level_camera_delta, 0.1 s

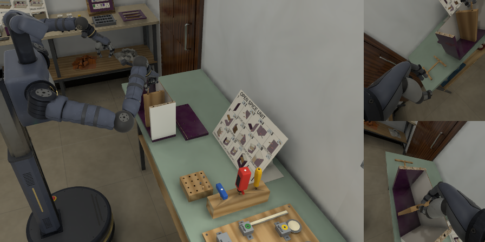R -173 953 1463, -5 100 -3, 36 4 93, 0, tips 15 37 125, 16 57 125, 6 44 71, -10 40 63, -21 39 57. L -447 925 1771, 0 100 0, -99 0 -14, 36, tips 15 -21 124, 23 -72 125, 6 -72 125, -10 -40 66, -22 -39 60. Base. Camera 2086, 0 63 78, 100 -1 0

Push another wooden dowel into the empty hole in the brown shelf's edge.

R500502500501501501500t500502499i500498499m500500500r500500500l500500500 L500500500500500500499t500500500i500501500m500500500r500499499l500500500 B500500500
